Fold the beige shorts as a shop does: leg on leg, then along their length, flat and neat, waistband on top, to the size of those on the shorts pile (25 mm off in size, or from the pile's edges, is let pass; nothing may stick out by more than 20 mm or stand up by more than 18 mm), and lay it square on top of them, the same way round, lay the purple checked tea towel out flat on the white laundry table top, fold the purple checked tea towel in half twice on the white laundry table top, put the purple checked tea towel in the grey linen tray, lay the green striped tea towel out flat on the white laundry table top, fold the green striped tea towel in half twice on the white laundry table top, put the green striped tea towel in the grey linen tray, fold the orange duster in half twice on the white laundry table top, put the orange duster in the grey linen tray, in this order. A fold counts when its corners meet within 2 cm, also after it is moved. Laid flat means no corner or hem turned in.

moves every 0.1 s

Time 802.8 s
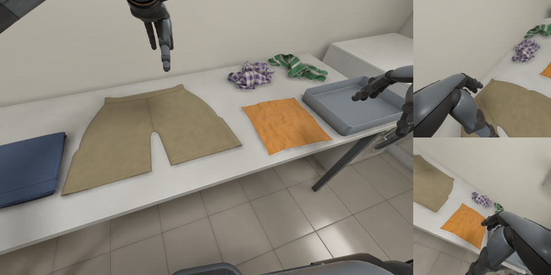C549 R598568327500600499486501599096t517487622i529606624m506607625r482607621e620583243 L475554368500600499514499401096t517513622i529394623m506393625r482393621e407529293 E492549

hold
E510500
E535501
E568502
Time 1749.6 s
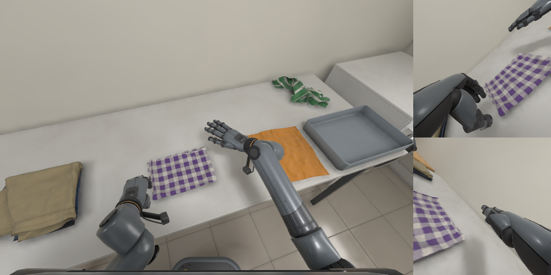C552 R516656360467589532436454562028t558603574i533642596m506653601r478644597e569623245 L451648307496598518521518404038t517480624i526426625m506426624r485426621e416606195 E500552

R491514466499506500500e498502465
R492514468500506499500e498500467
R492517471499505499500e498499470
R493518474499505500500e495499474
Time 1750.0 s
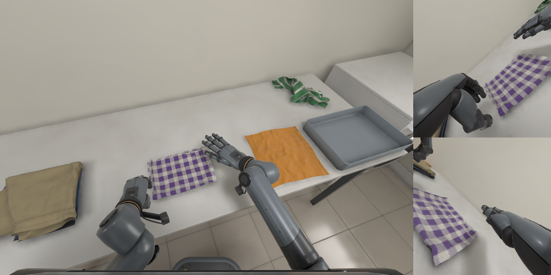C552 R512662346470589534442455568028t559603574i533642596m506653601r478644597e568623231 L451648308496598518521518404038t517480624i526426625m506426624r485426621e416606196 E500552

R494519477499506499500e494498476
R494520479499506499500e492498479
R495521482499505499500e491498483
R496523486499505499500e487499485
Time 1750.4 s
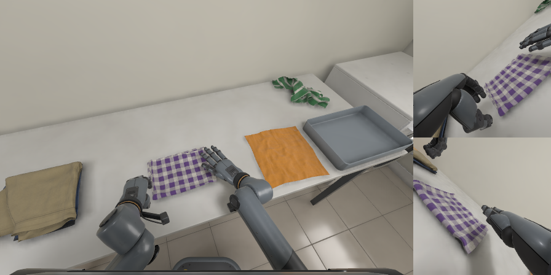C552 R510671337474590535447456573028t558603574i533642596m506653601r478644597e565623221 L451648308496598518521518404038t517480624i526426625m506426624r485426621e416606196 E500552

R497524489500506499500e482499487
R497524491500506499500e479499489
R498522494499505500500e481499494
R500520497499504500500
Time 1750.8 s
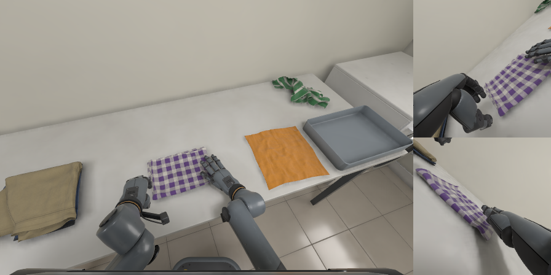C552 R509681333478590536454457578028t558603574i533642596m506653601r478644597e557622217 L451648307496598518521518404038t517480624i526426625m506426624r485426621e416606196 E500552

R501517500
R500513501
R500508500
R500504499
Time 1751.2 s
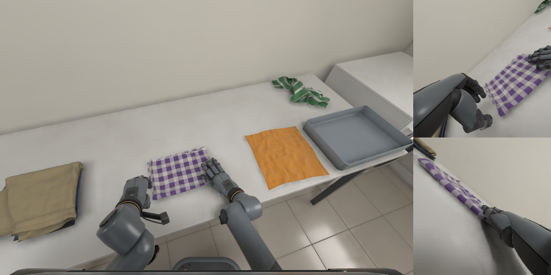C552 R508687333479591537455458579028t558603574i533642596m506653601r478644597e555622218 L451648307496598518521518404038t517480624i526426625m506426624r485426621e416606195 E500552

hold
R500500500
hold
hold
R500502500
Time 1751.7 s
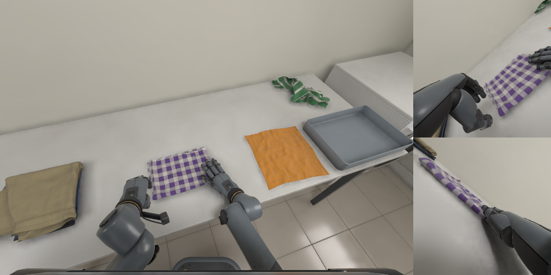C552 R509687332479591537455458579028t558603574i533642596m506653601r478644597e555622218 L451648307496598518521518404038t517480624i526426625m506426624r485426621e416606195 E500552

R500503500
R500503500
R500503500
R500504500
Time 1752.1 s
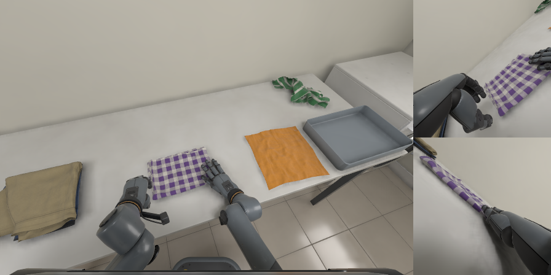C552 R509689333479591537455457578028t558603574i533643596m506654601r478644597e555623219 L451648307496598518521518404038t517480624i526426625m506426624r485426621e416606196 E500552

R500504500
R500504500m500498501
R500505500m500498502
R500506500
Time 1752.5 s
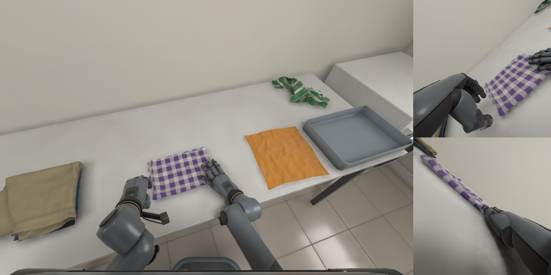C552 R508690333478590538455457578029t558603574i533643595m506654599r478644597e556623219 L451648308496598518521518404038t517480624i526426625m506426624r485426621e416606196 E500552

R500500500500500500500t499500500i500499502m500497503
R500500500499500499500m500497504
Rm500497503
Rm500497503
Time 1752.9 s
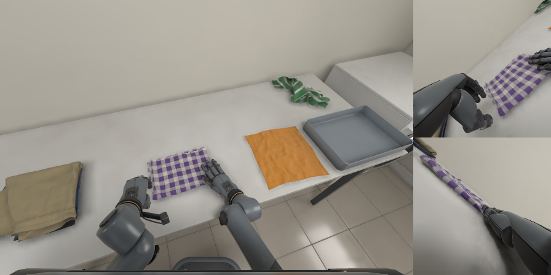C552 R508689333478590538455457578029t557603574i533643596m506654600r478644597e556623219 L451648307496598518521518404038t517480624i526426625m506426624r485426621e416606196 E500552

Rm500497504
Rt501500500i500499501m500497504
hold
hold
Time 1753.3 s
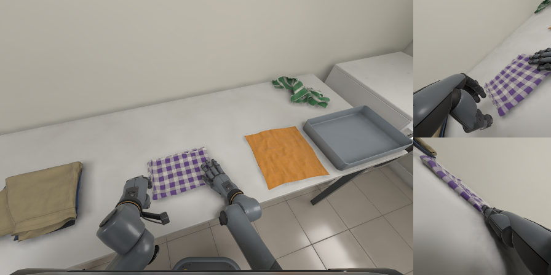C552 R508689333478590538455456578028t558603574i533643596m506654601r478644597e556623219 L451648308496598518521518404038t517480624i526426625m506426624r485426621e416606196 E500552

R501496500498500499500i500499501m500496504
R500491500
R499489504498501499500
R498489509499501499500m500500501
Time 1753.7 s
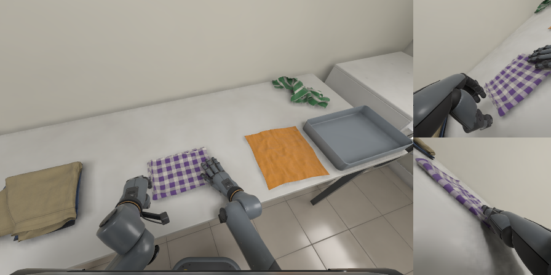C552 R508686334480591536455459579026t558603574i533642597m506650604r478644597e554622218 L451648307496598518521518404038t517480624i526426625m506426624r485426621e416606196 E500552

R496492516i500500499m500502498
R494495521m500502497
R496500516i500501499
R499505506
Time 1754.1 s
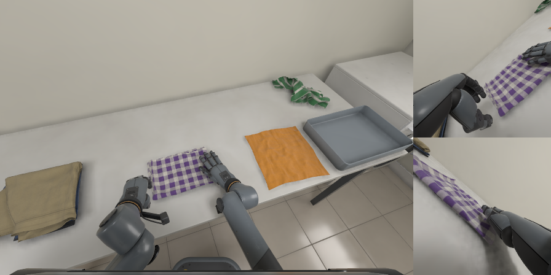C552 R507685340480591536455459579028t558603574i533643596m506652602r478644597e551624224 L451648307496598518521518404038t517480624i526426625m506426624r485426621e416606195 E500552

R500509500m500501499
R500508500
R500505500
hold
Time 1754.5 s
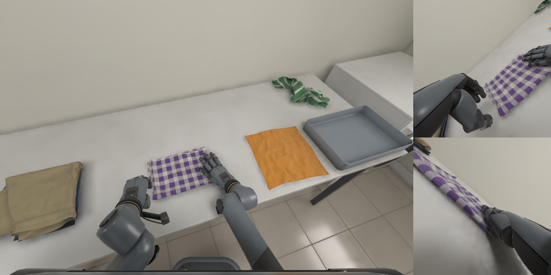C552 R507687341480591536455459579028t558603574i533643596m506653601r478644597e552624225 L451648307496598518521518404038t517480624i526426625m506426624r485426621e416606196 E500552

hold
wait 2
R500502500
R500503500
R500503500
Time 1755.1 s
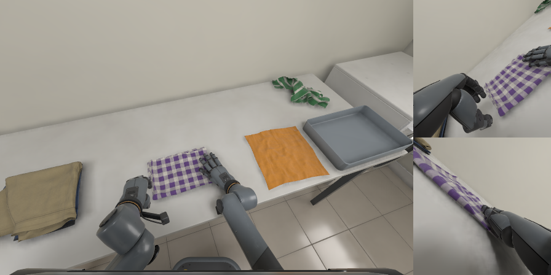C552 R507688341480591536455459579028t558603574i533643596m506653601r478644597e552624226 L451648307496598518521518404038t517480624i526426625m506426624r485426621e416606196 E500552

R500504500
R500504500
R500504500m500499502
R500505500i500499501
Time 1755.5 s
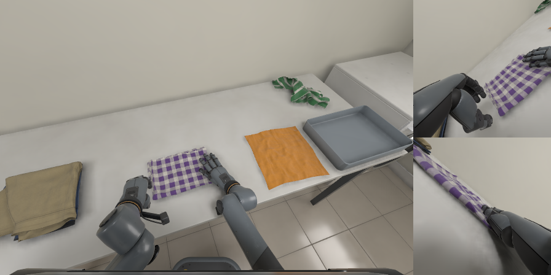C552 R506689341480591537455458579029t558603574i533644595m506655599r478644597e552624226 L451648308496598518521518404038t517480624i526426625m506426624r485426621e416606196 E500552

R500505500
R500506499i500498502m500497504
R500507499m500496504
R500500500i500498503m500496505
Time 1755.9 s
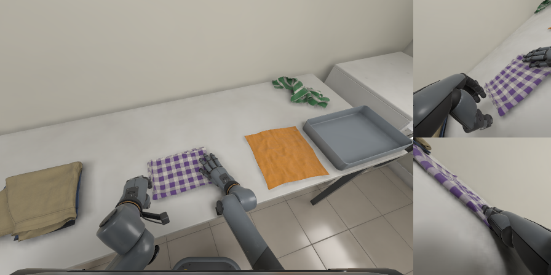C552 R506690341479590537456457579029t558603574i533644595m506655599r478644597e552624227 L451648308496598518521518404038t517480624i526426625m506426624r485426621e416606196 E500552

Ri500498503m500495505
Rt499500500i500498503
Ri500498502
Rt499500500m500496504
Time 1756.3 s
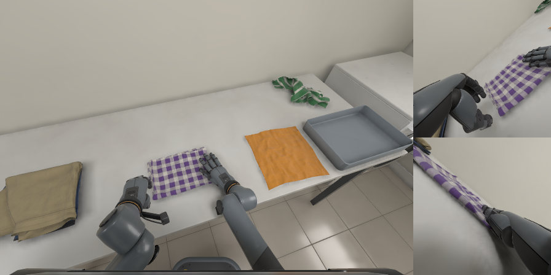C552 R506689341479591537455458579028t557603574i533643597m506653601r478644597e552624226 L451648308496598518521518404038t517480624i526426625m506426624r485426621e416606196 E500552

Rt501500500
R501500499t501500500m500496504
R501495499m500496505
R500491501
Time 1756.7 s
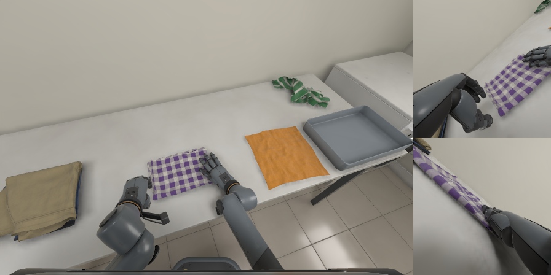C552 R507688341480591536455458579027t559603574i533642598m506651603r478644597e552624225 L451648307496598518521518404038t517480624i526426625m506426624r485426621e416606196 E500552

R498489505t501500500i500500499
R496491512i500501499m500501499
R494494519m500503497
R494498518i500501499m500503496e499502518
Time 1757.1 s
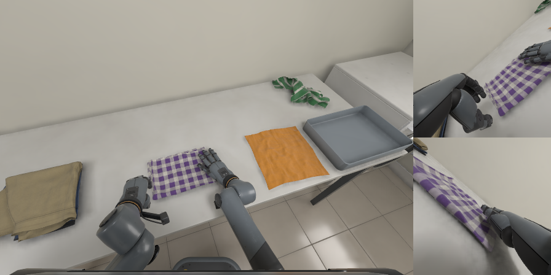C552 R505684344480591536455459579027t560603574i533642597m506650605r478644597e550624229 L451648308496598518521518404038t517480624i526426625m506426624r485426621e416606196 E500552

R497504510t499500500e503501513
R500508503t498500500
R500508500500500500500
R500507499
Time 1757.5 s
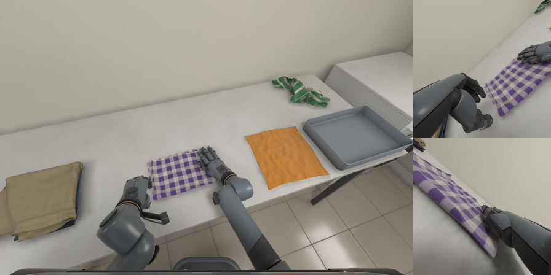C552 R504687348480591536455459579028t558603574i533643596m506652601r478644597e551625233 L451648307496598518521518404038t517480624i526426625m506426624r485426621e416606196 E500552

hold
Rt500501500
hold
hold
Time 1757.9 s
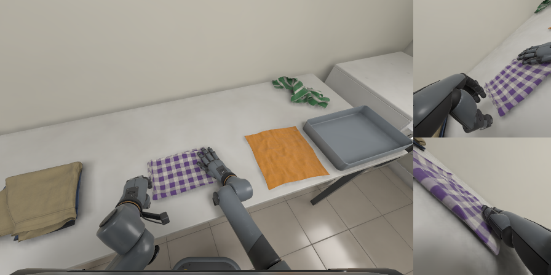C552 R504688348480591535455459579028t558603574i533643596m506653601r478644597e551625233 L451648307496598518521518404038t517480624i526426625m506426624r485426621e416606195 E500552

R500501500
R500503500t500499500
R500503500
R500503500t500500501
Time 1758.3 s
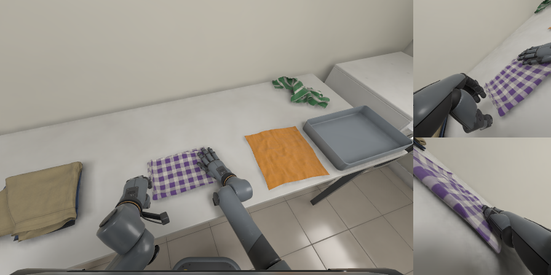C552 R504688348480591536455459579028t558603574i533643596m506653600r478644597e551625233 L451648307496598518521518404038t517480624i526426625m506426624r485426621e416606196 E500552

R500504500
R500505500m500499502
R500505500
R501506500i500499502
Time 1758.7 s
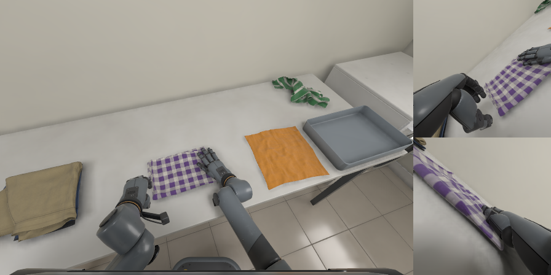C552 R504689348479591537455458579030t558603574i533644595m506655599r478644597e551625234 L451648308496598518521518404038t517480624i526426625m506426624r485426621e416606196 E500552

R501507500m500497504
R500500500500500500500t500500499i500498503
R500500500499500499500m500496505
hold
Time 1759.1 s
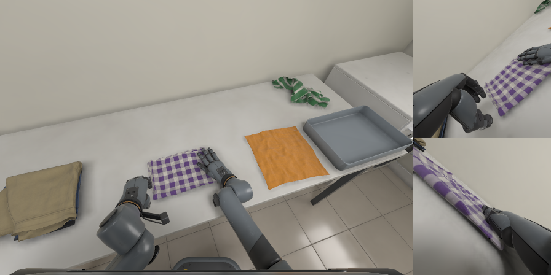C552 R504689348479590537455457579029t558603574i533643596m506654600r478644597e551625234 L451648307496598518521518404038t517480624i526426625m506426624r485426621e416606196 E500552

Rm500496504
hold
Ri500498501m500496504
R501501499t500500501
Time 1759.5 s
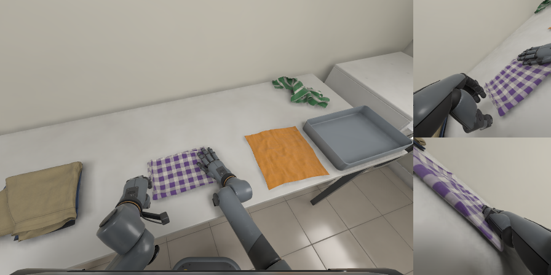C552 R504689349479591537455457579028t558603573i533643597m506653601r478644597e551625234 L451648308496598518521518404038t517480624i526426625m506426624r485426621e416606196 E500552

R501496499498500499500
R501489499
R501482500499498500500
R501480501500496501500i500501500m500501500
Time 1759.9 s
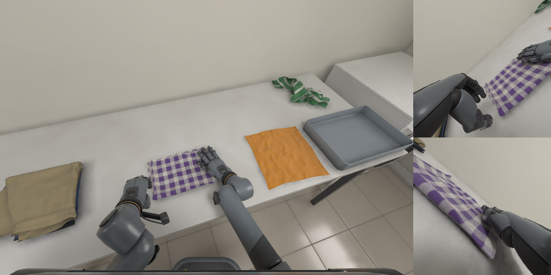C552 R504684348480591536454459579026t558603574i533641597m506650604r478644597e552625233 L451648307496598518521518404038t517480624i526426625m506426624r485426621e416606196 E500552

R502483503501492502500m500502498
R504487507502488503500i500501499m500502497
R506490511503486503500m500503496
R508491515503486503500m500503496
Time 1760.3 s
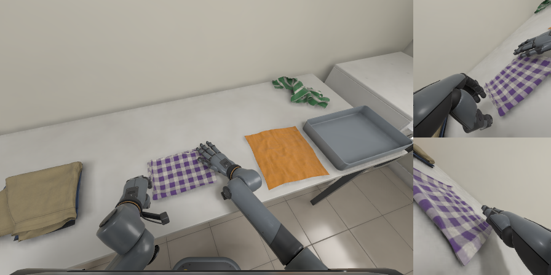C552 R505678351471589534444455569027t558603574i533642597m506650605r478644597e571623242 L451648307496598518521518404038t517480624i526426625m506426624r485426621e416606196 E500552

R510491519502486504500m500503496
R511492521502486504500
R512495521502489503500
R515498519501493502500
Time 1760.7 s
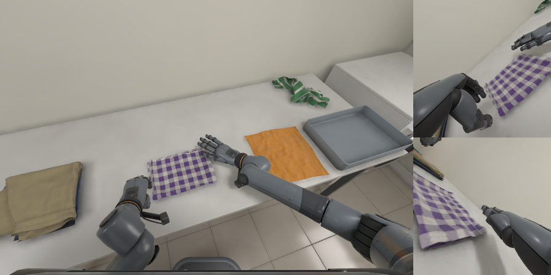C552 R508675358461587532434450556027t558603574i533643596m506651605r478644597e594605270 L451648307496598518521518404038t517480624i526426625m506426624r485426621e416606196 E500552

R516498519500494502500
R517497521501493502500e492458548
R519497527502490502500e478472539
R519498530502488502500
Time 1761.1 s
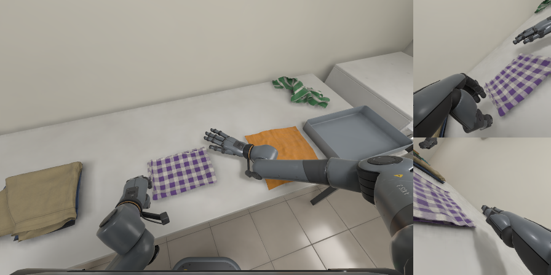C552 R516675368454584528429446546027t558603574i533643596m506650605r478644597e592586292 L451648307496598518521518404038t517480624i526426625m506426624r485426621e416606196 E500552

R518498531501488502500
R515501525500490502500
R512500520501493501500
R510502512500497501500e466523496
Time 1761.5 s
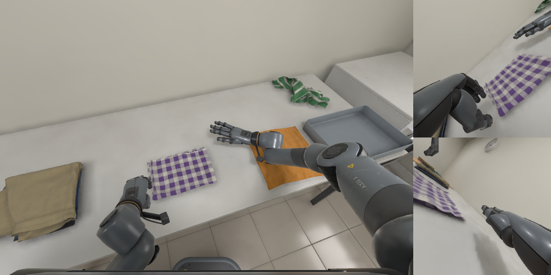C552 R523674379448583522425444534027t558603574i533643596m506650605r478644597e575589299 L451648307496598518521518404038t517480624i526426625m506426624r485426621e416606195 E500552

R508502507500499500500e468521494
R503498505501499500500e477513495
R499496504
hold
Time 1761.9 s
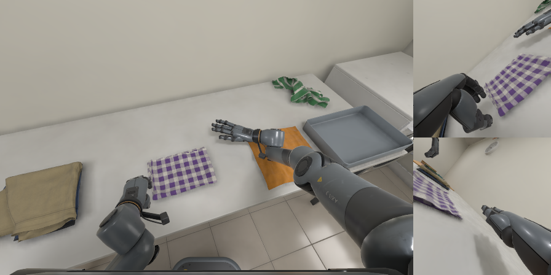C552 R524673382447582521424443532027t558603574i533643596m506650605r478644597e565595297 L451648307496598518521518404038t517480624i526426625m506426624r485426621e416606196 E500552

hold
hold
hold
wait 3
R508509497497504497500e521484508
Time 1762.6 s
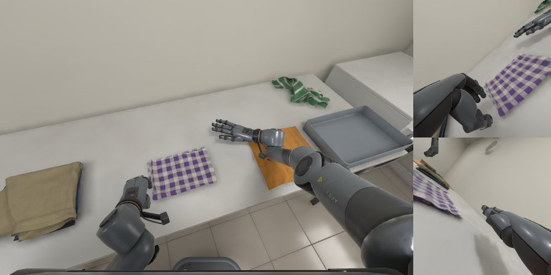C552 R525675382448583521424444533027t558603574i533643596m506650605r478644597e565595297 L451648307496598518521518404038t517480624i526426625m506426624r485426621e416606196 E500552

R500497498497505496500e542465514
R488476501499505497500
R486471501499507495500
R488478497496509493500
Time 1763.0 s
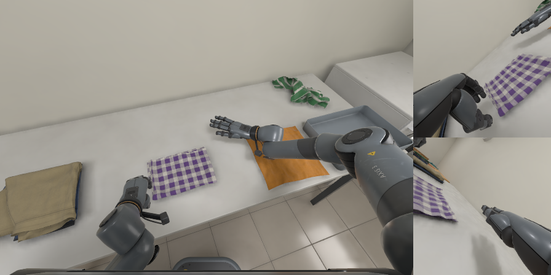C552 R522667382457587524424451544027t558603574i533643596m506650605r478644597e583579302 L451648307496598518521518404038t517480624i526426625m506426624r485426621e416606195 E500552

R489480496495509493500
R490482496495509493500
R491483496495509493500
R491484496496508494500
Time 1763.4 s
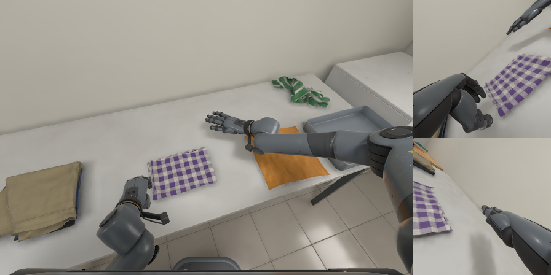C552 R518659380470593522427463557027t558603574i533643596m506650605r478644597e594573298 L451648307496598518521518404038t517480624i526426625m506426624r485426621e416606195 E500552

R493485497497507495500
R497488499498505496500
R499492500499504497500
R499496501
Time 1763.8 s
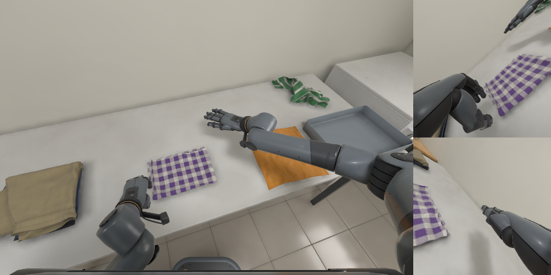C552 R517655379477595521430469564027t558603574i533643596m506650605r478644597e597584290 L451648307496598518521518404038t517480624i526426625m506426624r485426621e416606196 E500552

hold
R500499501500500500500
R500500500
Rm500501498
Rt510493503i499496505m500497502
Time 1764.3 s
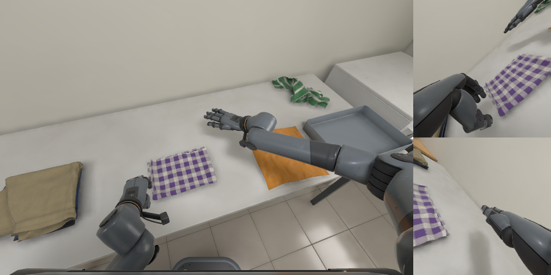C552 R517655380477595521430469564027t558603574i533643596m506650605r478644597e597584289 L451648307496598518521518404038t517480624i526426625m506426624r485426621e416606196 E500552

Rt522469519i498485516m500491507r501495506
Rt515439538i497475522m500478514r501488511
Rt483414546i496468522m500467514r503473520
Rt444411532m500468509r503468519
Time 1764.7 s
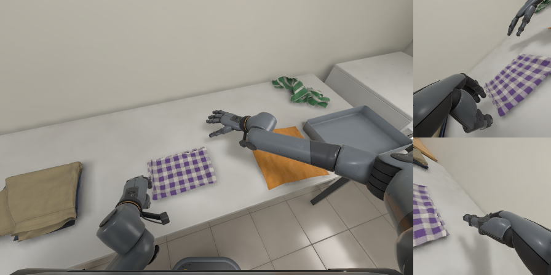C552 R517655380477595521430469564056t576550609i530619617m506627622r479632608e597584289 L451648307496598518521518404038t517480624i526426625m506426624r485426621e416606195 E500552

Rt443438514m500480503
Rt461468500r501487505
Rt485487497
Rt494496499i500498501m500498500r500497500
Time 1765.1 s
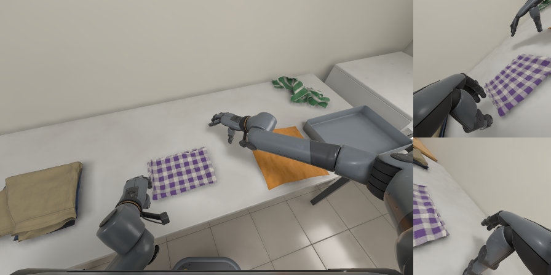C552 R517655380477595521430469564096t519490623i529607623m506607625r482607621e597584289 L451648307496598518521518404038t517480624i526426625m506426624r485426621e416606196 E500552

R499500500499501499500m500498500
R499500499498503499500t499502501i500497501m500497500r500497500
R497500499497504499500t499505501i500499500m500499500r500496500
R497500499497505498500t500513502i500496501m500498500r501494500
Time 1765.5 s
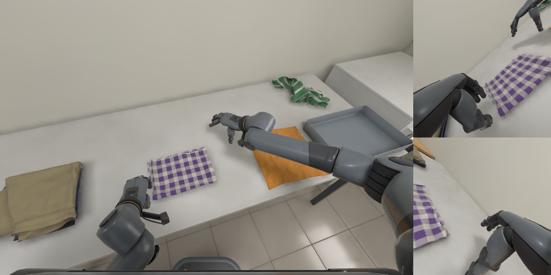C552 R517655379479596519432472567096t517490623i529604624m506605625r482604621e596586289 L451648307496598518521518404038t517480624i526426625m506426624r485426621e416606196 E500552

R496500500497506497500t500505501i499495501m500496500
R496501499497506498500t500503501i499493501m500495500r501494500
R495501499497506498500t500499500m500495500
R495501498497506498500t500502500i500496500m500495500r501494500
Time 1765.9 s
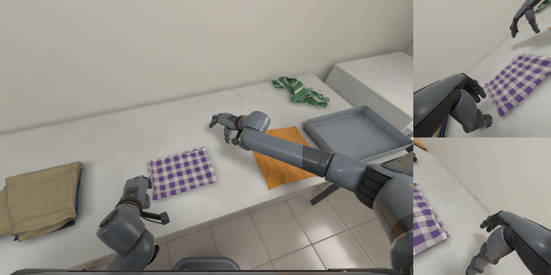C552 R515655379484597516437477574086t517496624i528597625m506600625r483597621e594591287 L451648307496598518521518404038t517480624i526426625m506426624r485426621e416606196 E500552

R493501498497505498500t500505500i500497500m500495500r500495500
R493501499496505498500t500506499i500497500m500493500r501494500
R492502498496506497500t500506499i500497500m500495500r500495500
R492502498497506497500t500502499i499494500m500495500r501494500
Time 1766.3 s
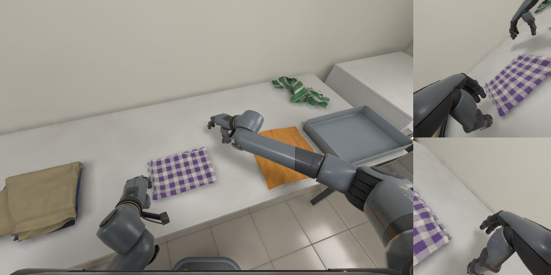C552 R512656378489599512443484581074t517503624i528593625m506593625r484590621e590594287 L451648307496598518521518404038t517480624i526426625m506426624r485426621e416606196 E500552

R492502498497506498500t500503500i499492500m500495500
R492502498497506498500t500503500i500495500m500493500r500495500
R491503497497505498500t500504500i500497500m500495500r500495500
R490503497497505498500t500506500i500497500m500495500r500495500
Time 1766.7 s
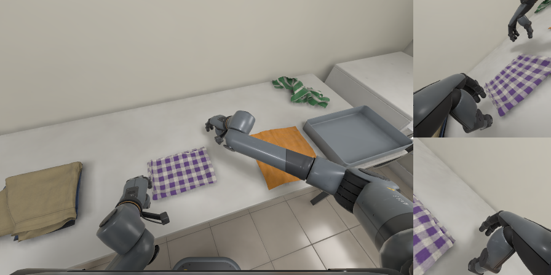C552 R508657377493599508450490586064t517506624i527587625m506586625r484584621e585597288 L451648307496598518521518404038t517480624i526426625m506426624r485426621e416606196 E500552

R490503498496506498500t500509500m500495500r500495500
R489504497496506498500t500506500i500495500m500493500r500495500
R489505497497505497500i499491500m500495500r500495500
R489505497497505497500t500505500i499489500m500495500r500495500
